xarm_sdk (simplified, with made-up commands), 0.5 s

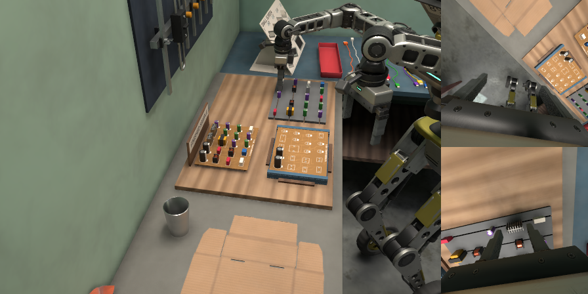R 358 -510 80, 0 0 -100, -53 -85 0, 51. L 490 191 326, 0 0 -100, 0 -100 0, 110. Base. Camera 1054 882 905, -23 -76 -60, -95 32 -3
right.set_servo_cartesian([357.9, -510.3, 79.7, -180.0, 0.0, -31.7])
right.set_gripper_position(392)
left.set_servo_cartesian([490.1, 191.2, 325.9, 180.0, 0.0, 0.1])
left.set_gripper_position(850)
base.move(0.0, 0.0, 0.0)

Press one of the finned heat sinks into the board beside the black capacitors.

right.set_servo_cartesian([357.1, -509.2, 58.2, -180.0, -0.1, -31.7])
left.set_servo_cartesian([490.4, 191.1, 325.7, 180.0, 0.0, 0.1])
